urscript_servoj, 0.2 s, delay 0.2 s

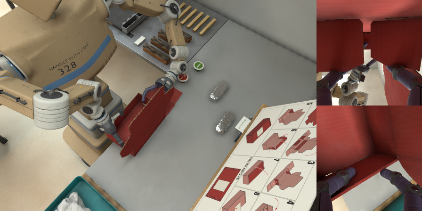R joints 109 -5 -126 120 -66 -28 -131, 382 -109 75, 51 -1 -86, 83 -26 49, 43, tips 0 -33 146, 0 27 146. L joints 43 50 -78 87 -16 46 -51, 358 117 80, 5 -99 -11, 100 6 -1, 61, tips 0 39 146, 0 -38 147. Torso joints 475. Base. Camera 736 -281 1070, -30 37 -88, 77 63 -1
servoj([1.8938, -0.0913, -2.1958, 2.0977, -1.1583, -0.4948, -2.2889]) # right
rq_move(167) # right
set_thumb([0.000, -0.033, 0.146]) # right
set_index([0.000, 0.027, 0.146]) # right
servoj([0.7424, 0.8770, -1.3577, 1.5258, -0.2717, 0.7981, -0.8910]) # left
rq_move(133) # left
set_thumb([0.000, 0.039, 0.146]) # left
set_index([0.000, -0.038, 0.147]) # left
set_torso([0.475])
set_base([0.000, 0.000, 0.0000])

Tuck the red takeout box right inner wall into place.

servoj([1.8955, -0.1654, -2.2125, 2.0942, -1.1966, -0.5116, -2.3404]) # right
rq_move(194) # right
set_thumb([0.000, -0.031, 0.146]) # right
set_index([0.000, 0.026, 0.146]) # right
servoj([0.7348, 0.8693, -1.3628, 1.5082, -0.2765, 0.8004, -0.8845]) # left
rq_move(127) # left
set_thumb([0.000, 0.040, 0.146]) # left
set_index([0.000, -0.040, 0.147]) # left
